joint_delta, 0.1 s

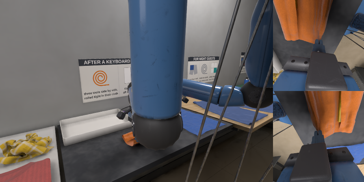R joints -20 -6 105 0 -99 -70, 379 -109 57, 0 0 -100, 100 -1 0, 2. L joints -24 -5 104 0 -99 -66, 378 81 56, 0 0 -100, -100 0 0, 2. Torso joints 767. Base. Camera -127 381 388, 84 -50 -20, -51 -86 -4

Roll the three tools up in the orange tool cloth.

R506518508500474494501 L507517509500473493501
